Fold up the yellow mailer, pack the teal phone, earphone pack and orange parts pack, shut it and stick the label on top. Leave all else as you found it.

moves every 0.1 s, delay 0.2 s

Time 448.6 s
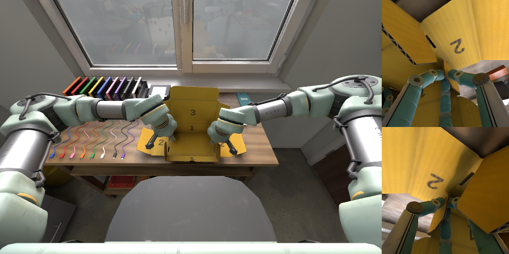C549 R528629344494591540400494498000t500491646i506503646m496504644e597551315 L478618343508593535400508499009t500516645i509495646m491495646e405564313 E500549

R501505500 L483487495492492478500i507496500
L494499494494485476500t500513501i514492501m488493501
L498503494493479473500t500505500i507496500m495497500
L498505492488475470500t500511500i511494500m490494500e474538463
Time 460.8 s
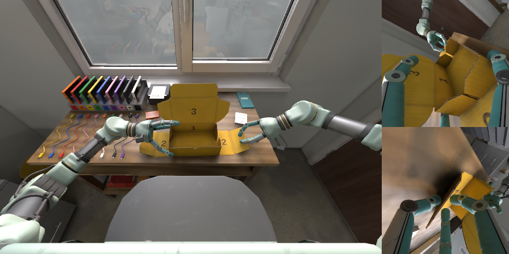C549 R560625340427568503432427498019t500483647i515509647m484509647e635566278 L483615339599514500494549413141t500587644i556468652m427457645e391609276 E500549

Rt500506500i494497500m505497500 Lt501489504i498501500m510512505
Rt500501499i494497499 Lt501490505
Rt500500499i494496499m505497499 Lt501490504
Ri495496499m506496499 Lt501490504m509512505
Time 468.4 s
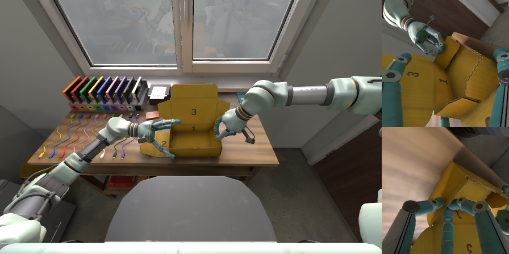C549 R532617339462592510407463497005t500489644i508509641m497508642e615543304 L485616339599514500493549413142t500596639i568461647m420453640e392610277 E500549

Lt500496502i505497497m503501502
hold
Lm502501502
hold
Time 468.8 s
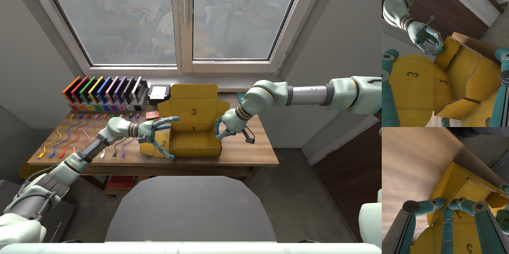C549 R532617339462592510407463497005t500489644i508509641m497508642e614543304 L485616339599514500493549413142t500595639i581453640m418452638e392610277 E500549

L499498499
Rm518483482 L496497499
L491495499t500496502i497502501m503502502
L479490499t500495503i491505505m507504504
L470485498t500497502i495503503m504502503
L473485495496498502500t500497503m504502503
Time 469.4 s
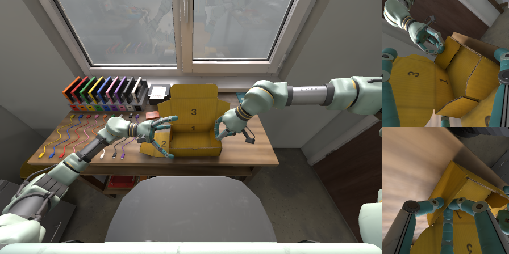C549 R532617339462592510407463497005t500489644i508509641m497508642e614543304 L484615339599514500493549413142t500594639i581453640m419453640e392609277 E500549

L484488491491496504500t500494504i498501502m503502502
L495490488487494506500m504503503e485489491
L499490486486493508500t500493504i494503504m508504504e485488492
L501489487489493509500t500493502i498501501m501501501e484483495
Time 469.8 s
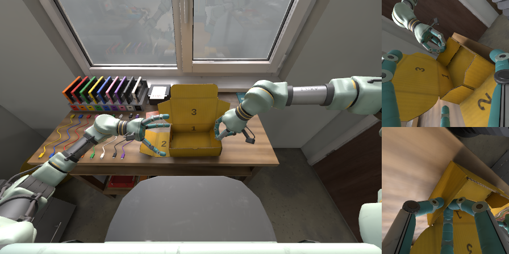C549 R532617339462592510407463497005t500489644i508509641m497508641e615543304 L476611337599516502494546411142t500589643i576456643m424456643e385605274 E500549

L502489489493494510500t500494502i490506504m509505504e480468503
L504489492498496510500t500501500i498502501m504503501e476449512
L505490495501498510500t500495500i491505501m510506501e477435520
L505492497504499510500t500492499i491505499m509505499e482432523
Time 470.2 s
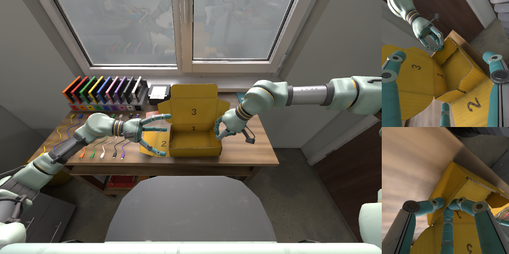C549 R532617339462592510407463497005t500489644i508509641m497508641e615543304 L475608333596526507498533405142t500580647i571459646m429459646e379599272 E500549

L506492500508501511500t500489500i491505499m508505499e491436525
L508493502512503512500t500491499i492505499m509505499e499443526
L512492504516506513500t500492500i492505500m508504500e506449528
L515494505519509514500t500493500i492505500m508504500e511454529
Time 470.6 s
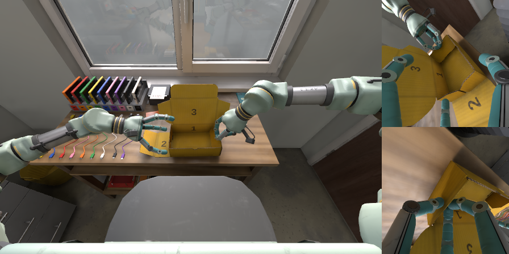C549 R532618339462592510407463497005t500489644i508509641m497508641e615543304 L477606333592537510495535407124t500572647i560465647m441466647e372577278 E500549

Rt500518490m519482482 L518494506520511514500t500493500i491505500
L519495507521513514500t500493500i492505500m509505500
L521495508521513513500t500492500i491505500m509506500
L522496507520514513500t500492500i492505500m510506500
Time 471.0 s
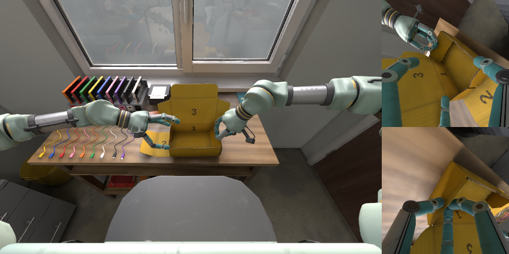C549 R532617339462592510407463497005t500489644i508509641m497508641e615543304 L481604335586549511481552417104t500563647i551471647m449470647e375560288 E500549

L522497507519514512500t500492500i491505500m509505500
L523498506517514512500t500492500i490506500m508504500
L524498506516514510500t500492500i491505500m509505500
L524498505514513510500t500489500i490506500m508505500
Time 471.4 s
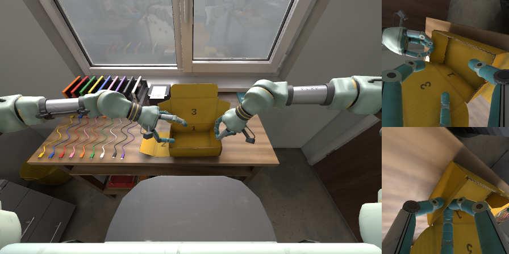C549 R532617339463592510407463497005t500489644i508509641m497508642e615543304 L488603337580559510459565436082t500553647i541476647m459477647e382552297 E500549

L524499504512512509500t500488500i496502500m509506500
L524499503511511509500t500488500i492505500m508505500
L524500502509510508500t500488500i494503500m509505500e530485520
L525500500508509507500t500488500i490505500m508505500
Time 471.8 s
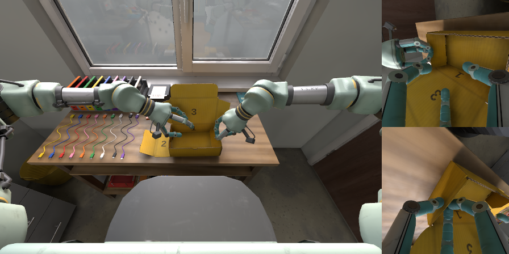C549 R532617339462592510407463497005t500489644i508509641m497508642e614543304 L496603340574567509443569456059t500541647i531482647m469482647e391547304 E500549

L525500499507508506500t500488500i490506500m509505500
L524501498506507506500t500488500i489506500m509505500
L523500498504506506500t500488500i490506500m509505500
L520500498503505505500t500495500i495503500m505503500
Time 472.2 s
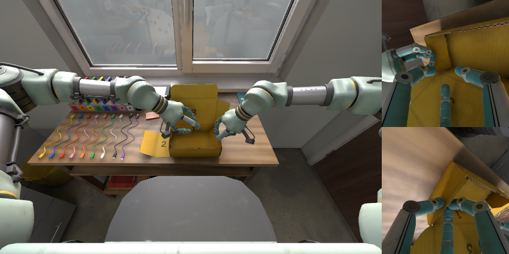C549 R531618339462592510407463497005t500489644i508509641m497508642e614544304 L504604340568573508432567470035t500527647i522487647m478488647e401542311 E500549

L513500498t500495500i496502500m504502500
Lt500494497i492505496m508505496
Lt500498500i498501500m502501500
Lt500496498i494504497m506503497
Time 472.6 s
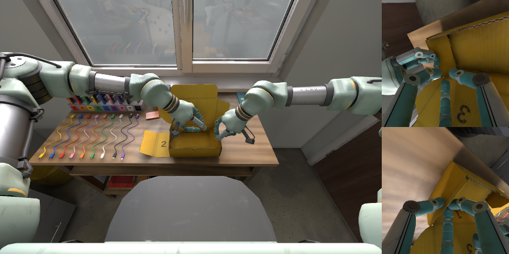C549 R531618339462592510407462497005t500489644i508509641m497508642e614544304 L511605340564576506426564477017t500517647i514492647m486492647e409540315 E500549

Rt499517490m519482480 L500499499t500501501i503499501m498498501
L504502499t500497501i497502501m503501501
L514508500
L524515499t500496501m503502501e519535511
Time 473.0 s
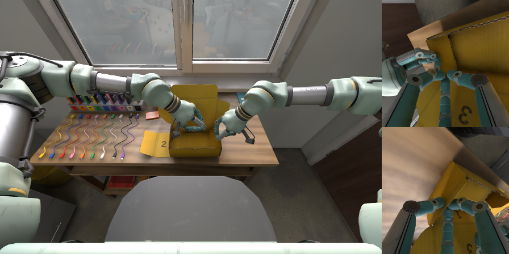C549 R531618339462592510407462497005t500489644i508509641m497508642e614544304 L512605340564576507426564477007t500513646i510495645m491494645e410539315 E500549

Re499503501 L524523500t500495500i495502500m504503500e515553510
L517529500t500495500i496502500m505503500e511558506
L509531500t500497499i498501499m502501499e508547502
L506531499t500493497i492505495m508505495e508533501
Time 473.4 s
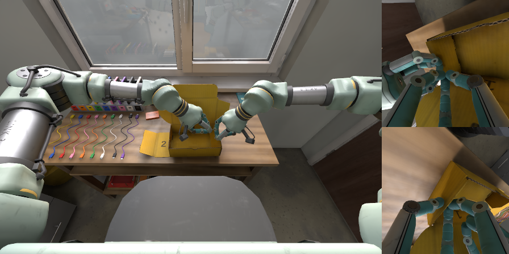C549 R531617339462592510407462497005t500489644i508509641m497508641e614543304 L519610340564577506426564477001t500509647i507496647m493496647e414547318 E500549

L506528499t500494497i493504496m507504496e508529500
L507526499t500495498e509525500
L510521499e512522501
L512517499e513520501
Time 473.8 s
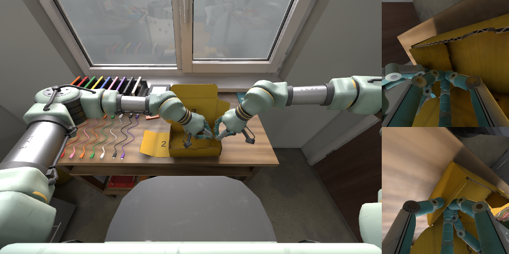C549 R531618339462592510407462497005t500489644i508509641m497508641e614543304 L521621340564577506426564477000t500507647i506496647m494496647e417561318 E500549

L514512499e515516502
Rt499517490m517484485 L516510499m506503497e517517502
Rt499518490m516485486 L518507499500500501500i495502498m505502497e517515502
Rt499515492i487490490m515488488 L519505498t500495497
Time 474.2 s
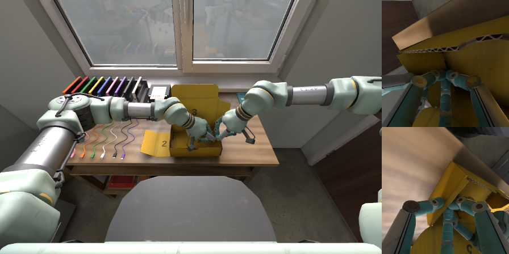C549 R532618339463592510407463497005t500489644i508508641m497508641e615543304 L524626341564576507427564477000t500508648i506498646m494498647e420568319 E500549

R495500497499500504500t500507497i494496497m506494496 L518503498m505501498
R492498496499500507500t500501500i500501500m500501500 L516502498i496499499
R491496496499500516500t500499500i501503500m499502500 L514502497t500494497m505500498e514508502
R493495496499499524500t500500499i502504500m498503499 L513502497i496497498e512510501
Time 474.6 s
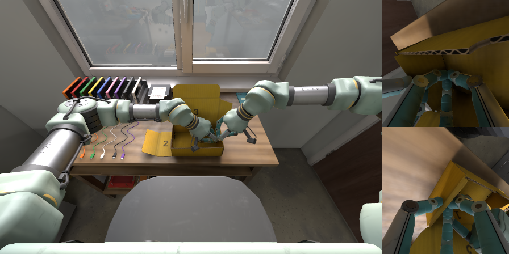C549 R533618339463592510407463498006t500486645i508506642m496507642e615543303 L528627341564577507426563477000t500511648i505501646m493500646e423571319 E500549

R496496496499500530500m499502499 Li497496499e511512500
R499497497499500531500i503505501 L509501498t500494497i497496499m505500498
R499497498500500525500t500509497i503504501 L507504498e508514498
R498499498500500517500t500502499i508502505m488501505 L507507498i497495500e506516497
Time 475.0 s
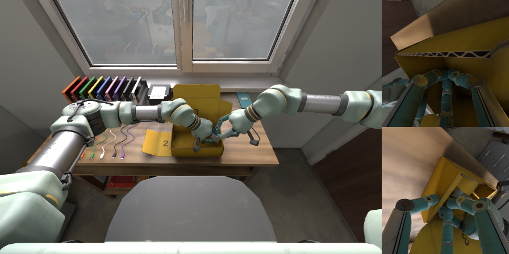C549 R532615338441580509419441498015t500477647i509508641m494509642e622550296 L529628341564577507426563477000t500512648i505502645m493500646e424573319 E500549

R496499498500500511500t500504499i505500504m493498504 L506511498t500494497m504500498e507517497
R495499498500500507500t500507497i501497501m498496501 L506512498t500493496i494497498m507501496e507516497
R495500499500500505500t500508498 L505512498t500484492i483505490m518508488e507517496
L505511499t500477486i474511479m528515477e507517496
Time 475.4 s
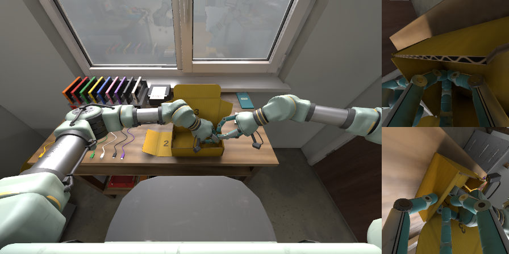C549 R533614339427568509431427498024t500475647i516510645m487509645e628558290 L529629341564577507426564478000t500510646i505501645m493499646e424577318 E500549

R496499499499498502500 L504510499t500476485i472513477m530516475e506515496
R498498500497497501500i499500500 L503510499e505513497
R501496501495495498500 L501509499i472515477e503511497
R504494503493493496500 L498509499t500477486e501507498
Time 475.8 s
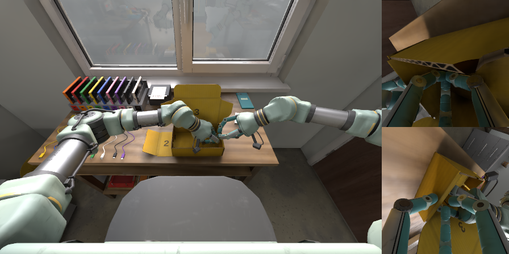C549 R534615339426567508432426498018t500476647i514507644m491506643e629559289 L529630341564576507427564478000t500506645i504498645m494497646e424581317 E500549

R504493503495494496500 L498508499
R503495502t500506498i499499500m501499500 Li471517476
Lm530519475
Rt500503499i497498499m503498499
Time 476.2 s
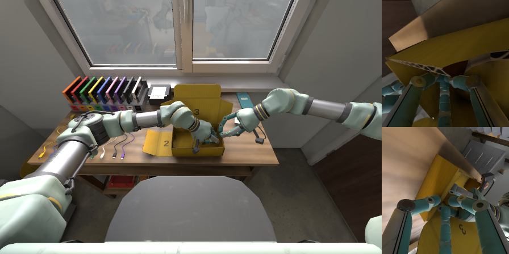C549 R535613339429571499429429498013t500482645i513508644m491506643e626558292 L529630341565576507427564478000t500504645i505496645m495495646e424583316 E500549

Rt500497502i504502503m495503503 Lm530519474
Rt500500501i500500501m500500501
Rt500509496i489494494m510494494
Rt500500501i500500501m498501501
R500499500t500506498i493496497m505497497
